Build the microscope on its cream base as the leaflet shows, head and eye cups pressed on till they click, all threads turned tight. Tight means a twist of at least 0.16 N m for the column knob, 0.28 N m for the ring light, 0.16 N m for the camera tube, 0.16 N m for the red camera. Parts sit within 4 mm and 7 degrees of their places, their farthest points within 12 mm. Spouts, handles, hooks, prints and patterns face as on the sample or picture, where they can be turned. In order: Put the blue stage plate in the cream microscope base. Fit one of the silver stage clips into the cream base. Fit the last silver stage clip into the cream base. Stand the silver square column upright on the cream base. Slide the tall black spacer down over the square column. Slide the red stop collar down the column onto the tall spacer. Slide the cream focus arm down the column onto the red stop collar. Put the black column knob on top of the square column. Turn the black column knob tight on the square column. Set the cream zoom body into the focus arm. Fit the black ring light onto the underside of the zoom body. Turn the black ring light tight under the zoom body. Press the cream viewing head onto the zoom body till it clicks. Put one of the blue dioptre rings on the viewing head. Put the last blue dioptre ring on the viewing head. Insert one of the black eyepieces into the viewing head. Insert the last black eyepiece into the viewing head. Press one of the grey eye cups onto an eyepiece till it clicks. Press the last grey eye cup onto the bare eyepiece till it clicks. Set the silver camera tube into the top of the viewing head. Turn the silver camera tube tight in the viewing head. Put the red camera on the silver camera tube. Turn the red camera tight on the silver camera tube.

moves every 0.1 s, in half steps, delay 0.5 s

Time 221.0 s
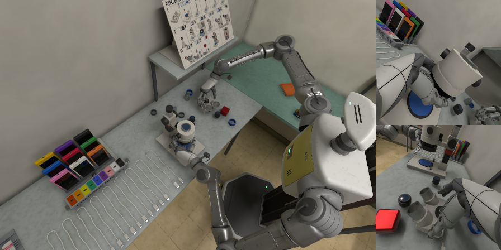C556 R546737451513596477417498444104t509490633i525612635m507613636r489543571e638653478 L507723373501524597600500499077t511498634i526405636m506404635r489456564e560743247

L507500502503462500500t501470499i499511500e526514566
L507500502503464500500t501479500i500508500m500509499e510504555
L505498504503468500500t500494500i500502500m500503500
L504498502501478502500t500501500i500499500m500499500r500501500
L500500500501498502500
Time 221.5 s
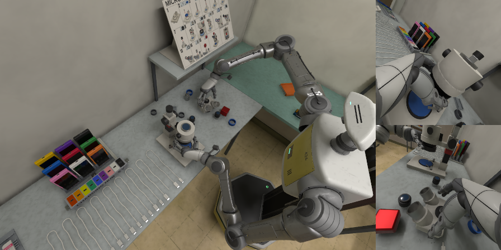C556 R546737451513596477417498444104t509490633i525612635m507613636r489543571e638653478 L507723373468523592595499533077t511498634i525405636m506405635r489454561e576757266

L496498498498516501500i500499500m500499500e479494470
L495498496498528501500t500500501i500499500m500499500
L495498494498534501500t500502500i500497500m500497500
L495498494497538500500t499505500i500492500m500492500r500501504e455474426
L496498495497538500500r500502506e449466425
